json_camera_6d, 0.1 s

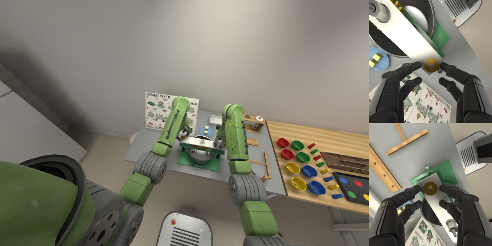R 220 121 749, 0 66 75, -62 59 -52, 37, tips 19 -26 147, 18 26 147, -18 26 146, -18 -26 147. L -19 78 787, 0 66 75, -83 42 -36, 37, tips 18 26 147, 18 -27 147, -18 -26 147, -18 26 146. Base. Camera 830, 0 -66 -75
{"right": {"position": [0.220, 0.121, 0.749], "rotation": [0.784, 0.465, -0.411, -0.621, 0.589, -0.518], "gripper": 0.037, "thumb": [0.019, -0.026, 0.147], "index": [0.018, 0.026, 0.147], "middle": [-0.018, 0.026, 0.146], "ring": [-0.018, -0.026, 0.147]}, "left": {"position": [-0.019, 0.078, 0.787], "rotation": [0.551, 0.627, -0.551, -0.834, 0.416, -0.362], "gripper": 0.037, "thumb": [0.018, 0.026, 0.147], "index": [0.018, -0.027, 0.147], "middle": [-0.018, -0.026, 0.147], "ring": [-0.018, 0.026, 0.146]}, "base": [0.000, 0.000, 0.000]}

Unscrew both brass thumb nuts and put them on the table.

{"right": {"position": [0.227, 0.118, 0.752], "rotation": [0.417, 0.682, -0.601, -0.909, 0.312, -0.277], "gripper": 0.037, "thumb": [0.019, -0.026, 0.147], "index": [0.018, 0.027, 0.147], "middle": [-0.018, 0.026, 0.146], "ring": [-0.018, -0.026, 0.147]}, "left": {"position": [-0.012, 0.076, 0.789], "rotation": [0.112, 0.746, -0.656, -0.994, 0.085, -0.074], "gripper": 0.037, "thumb": [0.018, 0.027, 0.147], "index": [0.018, -0.027, 0.147], "middle": [-0.018, -0.026, 0.147], "ring": [-0.018, 0.027, 0.146]}, "base": [0.000, 0.000, 0.000]}
